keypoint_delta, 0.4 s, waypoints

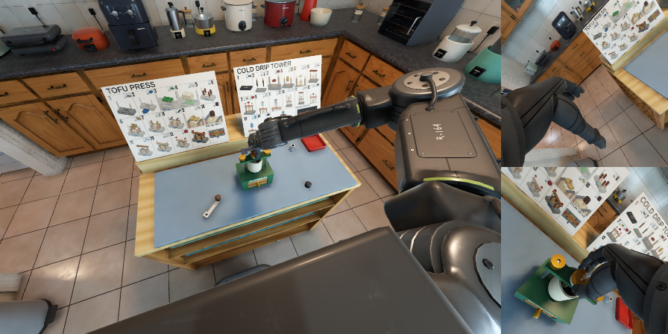R 17 491 416, 0 100 0, -31 0 95, 25, tips 13 20 104, 20 57 105, 6 58 106, -8 33 53, -17 33 47. L -546 278 45, 0 100 0, 29 0 -96, 81, tips 13 10 103, 18 -89 104, 3 -89 105, -11 -90 102, -24 -88 86. Base. Head -17 54. Camera 1463, 0 81 58, 100 0 0

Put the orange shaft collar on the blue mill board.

R495437493496501514505501486t500510498i499495499m499493498r500500497l500500498 L501500500499500500499499500 B500500500 E501500
